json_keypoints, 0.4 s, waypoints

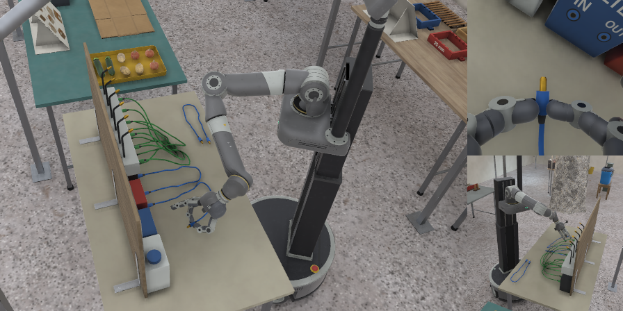R 435 436 868, 58 30 -76, 74 -58 34, 7, tips 0 -19 158, 30 95 176, 0 11 161, -30 94 176. Base. Camera 231 1498 2454, 5 -68 -73, -98 -17 9
{"arm": {"points": [365.1, 400.0, 959.5, 424.8, 443.3, 863.9, 444.5, 427.7, 872.9], "thumb": [0.0, -18.8, 157.8], "index": [30.3, 94.8, 176.3], "middle": [0.0, 11.2, 161.2], "ring": [-30.3, 94.2, 176.2]}, "base": [0.0, 0.0, 0.000]}

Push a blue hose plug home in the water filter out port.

{"arm": {"points": [416.2, 436.1, 950.3, 499.8, 433.4, 863.7, 508.4, 419.1, 874.7], "thumb": [0.0, 0.6, 144.9], "index": [30.3, 94.3, 176.3], "middle": [0.0, -19.6, 138.5], "ring": [-30.3, 93.7, 176.6]}}
